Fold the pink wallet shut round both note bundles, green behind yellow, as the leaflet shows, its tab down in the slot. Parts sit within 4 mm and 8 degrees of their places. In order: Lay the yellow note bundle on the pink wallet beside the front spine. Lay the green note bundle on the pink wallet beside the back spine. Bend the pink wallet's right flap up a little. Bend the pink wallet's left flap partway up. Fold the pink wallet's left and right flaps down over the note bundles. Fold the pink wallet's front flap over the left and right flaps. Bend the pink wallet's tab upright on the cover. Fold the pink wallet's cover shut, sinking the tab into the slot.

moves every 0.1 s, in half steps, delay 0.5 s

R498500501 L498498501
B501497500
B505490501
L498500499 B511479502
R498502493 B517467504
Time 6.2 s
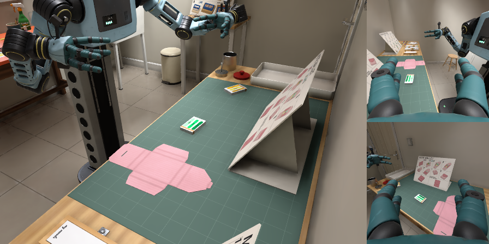C533 R437559436599514505504503400112t519434631i519566631m481566631r481434631e353599486 L520563524435507424424494565112t519566631i519434631m481434631r481566631e497583608

B522457504
B526450505
B529444505
B532440506
B533438507
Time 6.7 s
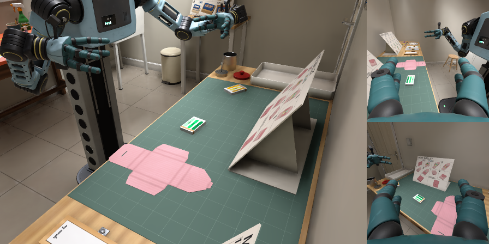C533 R437558432599514505505502400112t519434631i519566631m481566631r481434631e353599481 L520563520435507424424494565112t519566631i519434631m481434631r481566631e497583604

B532439507
B530441506
B528445505
B525452505
B521460504
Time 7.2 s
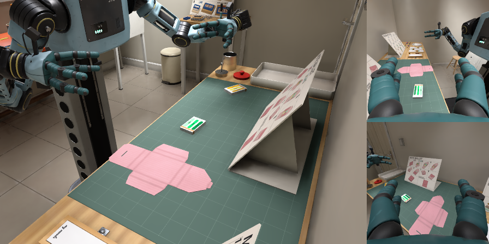C533 R438559400599514507506503400112t519434631i519566631m481566631r481434631e353599451 L519563490437507423423494563112t519566631i519434631m481434631r481566631e494583576

B516469503
B511479502
hold
hold
hold
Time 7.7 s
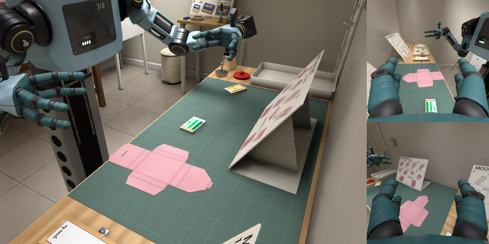C533 R439559369599514509509503400112t519434631i519566631m481566631r481434631e353599418 L518563460438507422421494561112t519566631i519434631m481434631r481566631e492583546

hold
hold
hold
hold
hold
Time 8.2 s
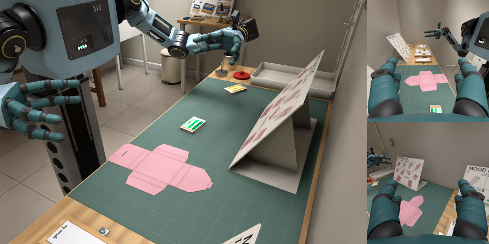C533 R440559362599514509509503400112t519434631i519566631m481566631r481434631e353599407 L518563454439507421421494561112t519566631i519434631m481434631r481566631e491583536

hold
hold
hold
hold
hold
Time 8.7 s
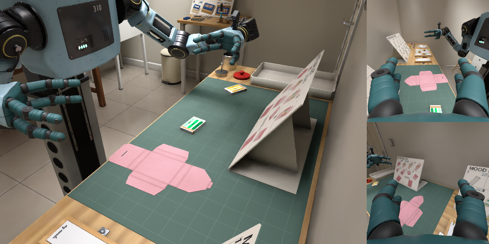C533 R440559361599514509509503400112t519434631i519566631m481566631r481434631e353599407 L518563453439507421421494561112t519566631i519434631m481434631r481566631e491583536

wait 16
L503506513503496497500
L508514529508488494500
L519530557515478490500
L527540580523470486500
L534552599530462483500
L538558608534458483500
L539560613538458484500
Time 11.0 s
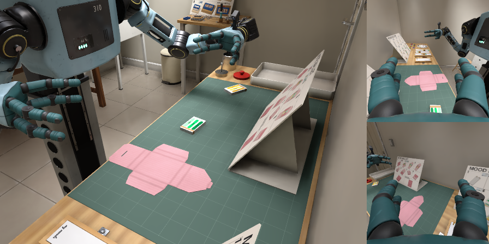C533 R440559362599514509509503400112t519434631i519566631m481566631r481434631e353599407 L519563454439507421421494561112t519566631i519434631m481434631r481566631e491583536

L539562613540458484500
L539562611541458487500
L542562609541456489500
L542562609540456492500
L541562611541456495500
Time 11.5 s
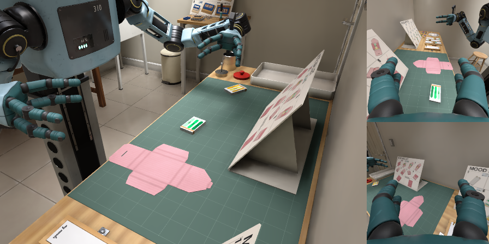C533 R440559362599514509509503400112t519434631i519566631m481566631r481434631e354599407 L525572470459526412409494541112t519566631i519434631m481434631r481566631e484581553

L541562611542456499500
L541562611541454501500
L542564609543454504500
L542564608542454506500
L542564601540456507500
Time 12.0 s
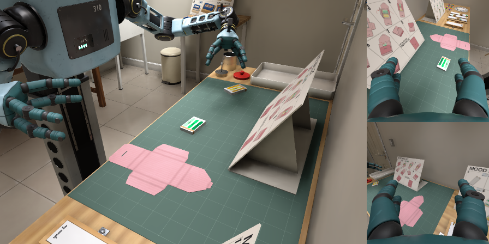C533 R440559362599514509509503400112t519434631i519566631m481566631r481434631e354599407 L535586493490552415401496509112t519566631i519434631m481434631r481566631e472574569

L540566592537458508500
L536568564531466507500
L530570535523474507500
L524570505515482504500
L520568487512486503500
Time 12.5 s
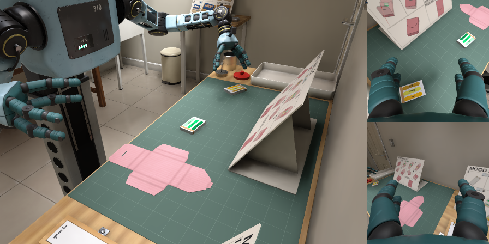C533 R440559362599514509509503400112t519434631i519566631m481566631r481434631e354599407 L544600516513575435403497477112t519566631i519434631m481434631r481566631e465570575

L514554479
L509540482
hold
hold
L499502498
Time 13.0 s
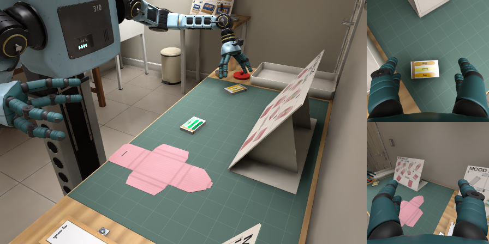C533 R440559362599514509509503400112t519434631i519566631m481566631r481434631e354599407 L552614529522587455411499455112t519566631i519434631m481434631r481566631e467567576

hold
hold
hold
hold
hold
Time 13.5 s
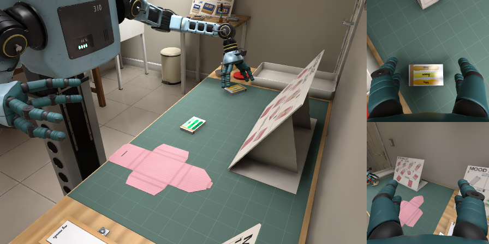C533 R440559362599514509509503400112t519434631i519566631m481566631r481434631e354599407 L554622526523588459412500452112t519566631i519434631m481434631r481566631e470567574

hold
L496496499
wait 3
L501516502500498500500t500495500i500505500m500505500r500495500
L505532504500496500500
L505540504t500495500i500505500m500505500r500495500e503520488
L504532501t500499500e501518490
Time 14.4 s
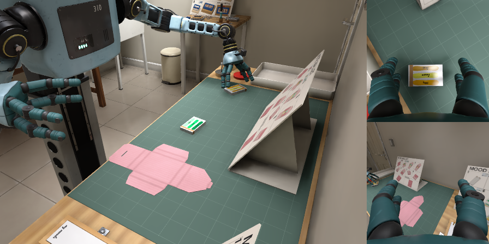C533 R440559362599514509509503400112t519434631i519566631m481566631r481434631e354599407 L554622526523588459412500452112t519566631i519434631m481434631r481566631e470567574

L500520500t500495501i500508502m500508502r500492502
Lt500498501i500503501m500503501r500497501
Lt500494501i500508502m500508502r500492502
Lt500500499i500500499m500500499r500500499
Lt500497501i500505501m500505501r500495501
Lt500503499i500495498m500495498r500505498
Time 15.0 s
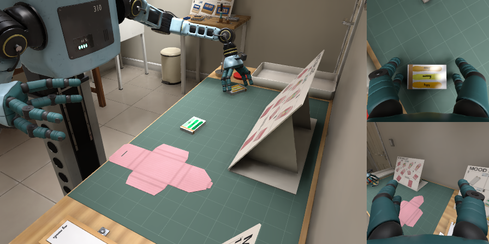C533 R440559362599514509509503400112t519434631i519566631m481566631r481434631e353599407 L555628526523588459413500450105t519560631i519439631m481439631r481561631e470569573

Lt500490500i500507499m500507499r500493499
L498500499t500491499i500508499m500508499r500492499
Lt500490499i500510499m500510499r500490499
Lt500502500i500499500m500501500r500499500
Lt500501500i500503501m500506501r500495501
Lt500497501i500508501m500511502r500489502
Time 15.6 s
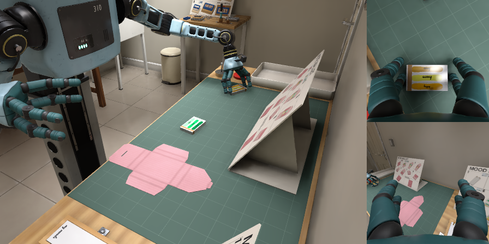C533 R440559362599514509509503400112t519434631i519566631m481566631r481434631e354599407 L555629526523588459413500450096t519557632i519445632m481445632r481555632e470570573

L498494499i500510501m500513502r500487502
L498486499m500512501
L497472497t500498500r500488501
L492456492
L480446474500498500500
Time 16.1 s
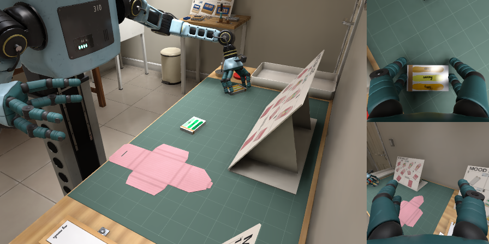C533 R440559362599514509509503400112t519434631i519566631m481566631r481434631e354599407 L555629526523588459413500450080t519549632i519452632m481449631r481551631e470570573

L465444453500496500500
L450448428500494500500
L434456409500494500500e486500506
L425466396500492500500
L421476390500492500500
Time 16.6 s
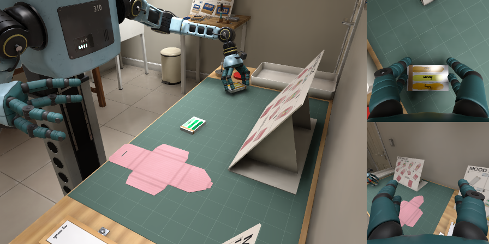C533 R440559362599514509509503400112t519434631i519566631m481566631r481434631e354599407 L555624525523588459413500450067t519544632i519461633m481450632r481550632e470569574

L420486386500490500500
L420492386498490501500e520508487
L420496386498488501500e525522476
L420498386498488501500e527542462
L420498386498488499500e528560444
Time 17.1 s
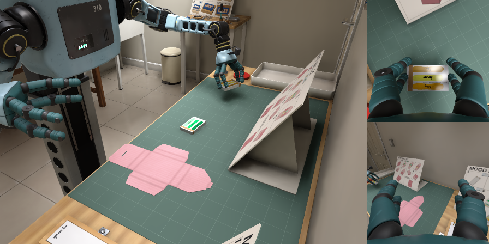C533 R440559362599514509509503400112t519434631i519566631m481566631r481434631e354599407 L543615509526588461416501446066t519544632i519461633m481450632r481550632e468567576

L420498384498490499500e526576428
L420498384498490499500e523584411
L420496384498490501500e521586398
L420496384498490501500e515582388
L420496386500490500500e515570382
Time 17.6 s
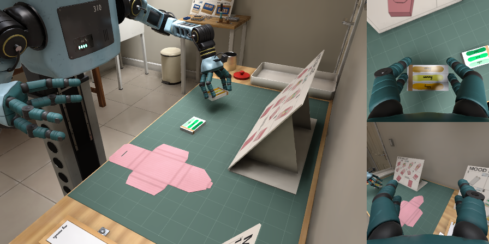C533 R440559362599514509509503400112t519434631i519566631m481566631r481434631e353599407 L527614486529589464421500439066t519544632i519461633m481450632r481550632e471570572

L418496385500490500500e525548382
L417496387500488500500e541522385
L417498387498488499500e552504384
L419498390498486501500e551492377
L419500390498484501500e546482367
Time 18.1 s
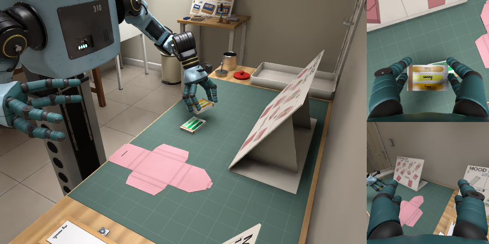C533 R440559362599514509509503400112t519434631i519566631m481566631r481434631e353599407 L511614462531588465426500433066t519544632i519461633m481450632r481550632e476586554

L419498388499482502500e538472359
L419498388499480502500e527462352
L419498388499478502500e513454350
L424502395499476502500e501450357
L430508403499478502500e488450372
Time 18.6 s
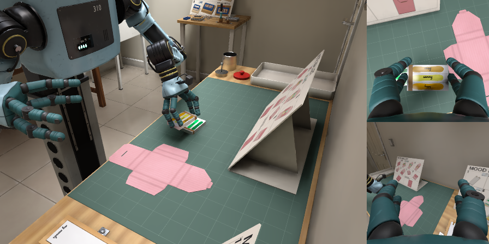C533 R440559362599514509509503400112t519434631i519566631m481566631r481434631e353599407 L494614438535588469433500426066t519544632i519461633m481450632r481550632e484592529

L443520424499482502500e483456400
L459534447498486501500e485468434
L477542471498490501500e494478463
L489540489e500486484
L497528497e504492495
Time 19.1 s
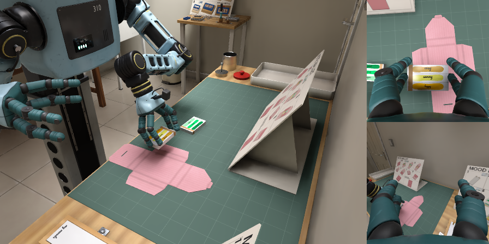C533 R440559361599514509509503400112t519434631i519566631m481566631r481434631e353598407 L478614415540588475446501416066t519544632i519461633m481450632r481550632e489585498

hold
hold
hold
L499500504
hold
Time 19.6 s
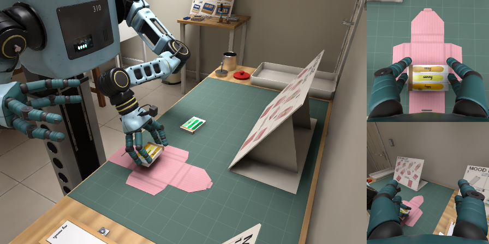C533 R440559361599514509509503400112t519434631i519566631m481566631r481434631e353599407 L471621405542588478453501412066t519544632i519461633m481450632r481550632e486578484

hold
hold
L499498502
hold
hold
L501498504
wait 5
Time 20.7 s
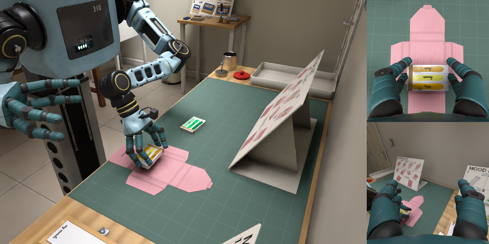C533 R440559361599514509509503400112t519434631i519566631m481566631r481434631e353599407 L471622405542588478453500412066t519544632i519461633m481450632r481550632e487578484

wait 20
L502508501
L506518500e506492500
L506528500e507490498
L504530501e509488498
L501526502e505490497
L499520504e505490497
hold
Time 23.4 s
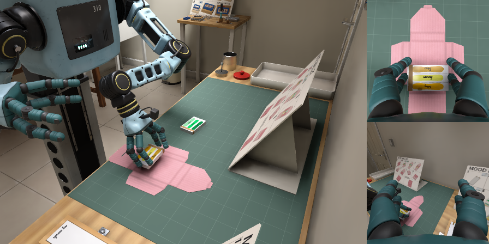C533 R440559361599514509509503400112t519434631i519566631m481566631r481434631e353599407 L472623405542588478453500412066t519544632i519461633m481450632r481550632e487578484

hold
hold
hold
hold
hold
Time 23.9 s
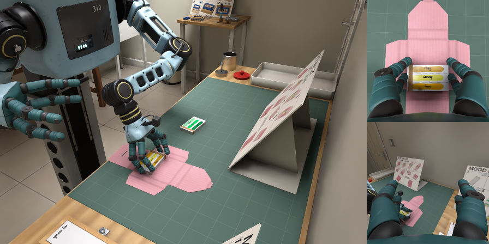C533 R440559361599514509509503400112t519434631i519566631m481566631r481434631e353598407 L473629405542588478453500412066t519544632i519461633m481450632r481550632e488576483

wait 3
Lt500502500i500498500m500509501r500490501
L499498502t500510501i500488501m500499502r500501502e505488495
L499496502t500518500i500477499m500488500r500512500e508482492
L499492502t500519499i500475498m500485499r500515499e511476491
L499482502t500513498m500486498r500514498e511470489
L499468502500496500500i500491498m500493498r500507498e515462485
L499446502500490500500m500497499e511460482
L501430504501484502500e512454480
L506426510501474502500e510450480
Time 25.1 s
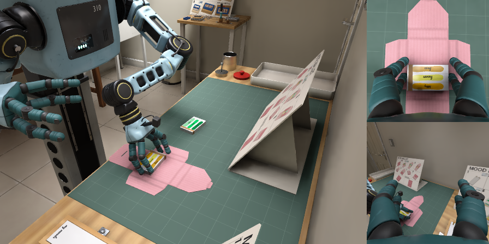C533 R440559361599514509509503400112t519434631i519566631m481566631r481434631e353598407 L472629405542588478453500412086t519553633i519451634m481447633r481553633e489574483

L509436519501462502500e510446480
L517456530501448502500e505454481
L521474537501436502500e505456483
L525488542501428502500e506452485
L529494546501424502500e508444488
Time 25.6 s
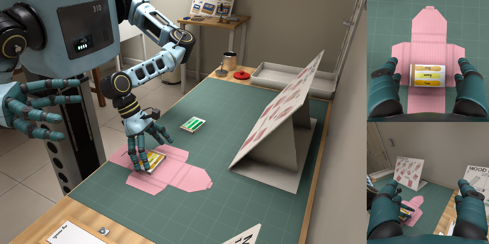C533 R440559361599514509509503400112t519434631i519566631m481566631r481434631e353599407 L472621405542588480457500410112t519566631i519434631m481434631r481566631e492566480

L528494547499424502500e510438493
L530494548499424502500e509444496
L528496547499424502500e510448501
L530496548499424504500e511460505
L530496548499424504500e515468515
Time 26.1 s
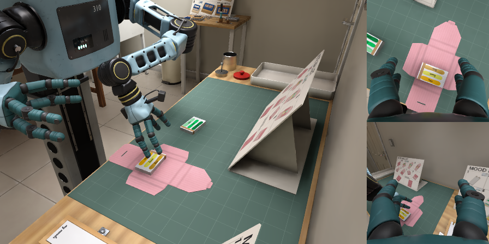C533 R440559361599514509509503400112t519434631i519566631m481566631r481434631e353599407 L476612411545589496492500400112t519566631i519434631m481434631r481566631e494556477

L530494548499424504500e517476521
Re499498502 L530494548499426502500
L530496548499426502500
L530496548498426501500
L530496548498424501500
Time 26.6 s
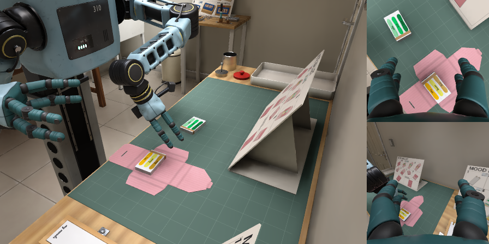C533 R440559361599514509509503400112t519434631i519566631m481566631r481434631e353599407 L482612421539590519545499411112t519566631i519434631m481434631r481566631e496545476

L530496550498424501500
L530496550498424501500
L530496550498426501500
L530496550498426499500
L530496550498426499500
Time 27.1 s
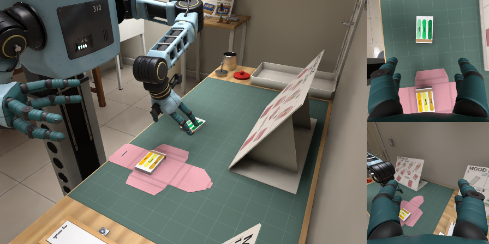C533 R440559361599514509509503400112t519434631i519566631m481566631r481434631e353599407 L488611431522591535585500447112t519566631i519434631m481434631r481566631e500543482

L531496550498426499500
L531496550498426499500e518498568
L531496552498426499500
L527498551498426499500
L522504548496430499500
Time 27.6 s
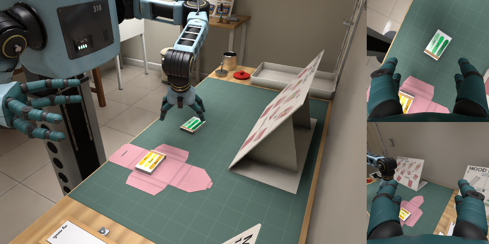C533 R440559361599514509509503400112t519434631i519566631m481566631r481434631e353599407 L494610441500592539600500499112t519566631i519434631m481434631r481566631e506545494

L513520543498440499500
L502536536499452498500
L492554529500464500500
L483562522500474500500
L482556518500482500500
